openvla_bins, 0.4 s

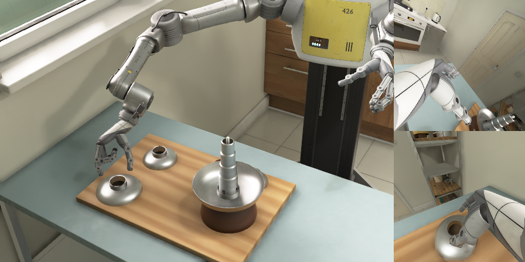R -247 114 1569, 17 98 -4, -98 16 -14, 47, tips 12 8 134, 16 94 136, 7 47 80, -11 44 71. L 431 -106 1392, -80 59 -10, -49 -55 67, 104, tips 9 10 133, 25 -112 135, 7 -113 135, -11 -113 131. Base. Camera 1086, -4 -81 -58

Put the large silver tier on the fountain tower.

131 152 135 128 128 128 109 128 130 128 128 125 128 129 128 128 128 127 128 128 128 128 128 128 128 255 128 128 128 128 128 128 128 128 128 128 128 128 128 128 128
